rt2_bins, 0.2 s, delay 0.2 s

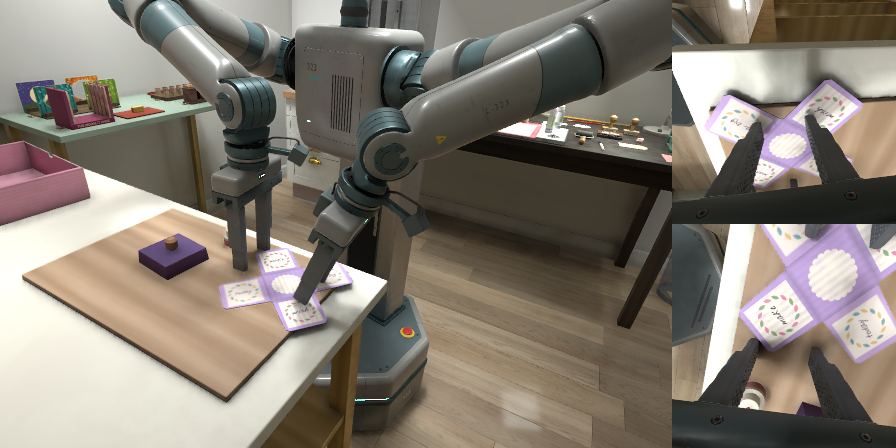R 500 163 22, 1 -2 -100, 95 31 0, 61. L 494 305 26, 12 -35 -93, 95 30 0, 51. Camera 861 655 404, -68 -57 -47, -66 75 4

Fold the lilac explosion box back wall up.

0 129 130 136 128 128 128 134 128 128 128 128 128 128 153
